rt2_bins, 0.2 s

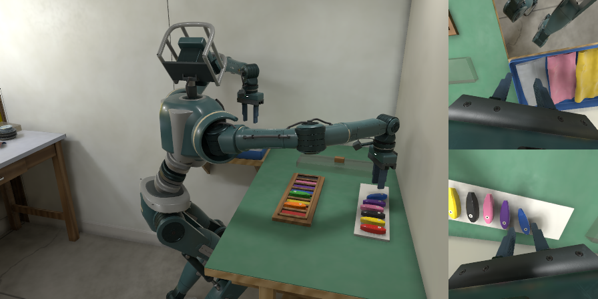R 537 -456 75, -2 0 -100, 32 95 -1, 33. L 315 88 189, 0 -1 -100, -45 89 0, 45. Base. Camera -375 -1331 658, 34 87 -36, 93 -38 -3

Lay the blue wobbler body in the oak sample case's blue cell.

0 132 127 119 128 128 129 178 128 128 128 128 128 128 150 128 128 128
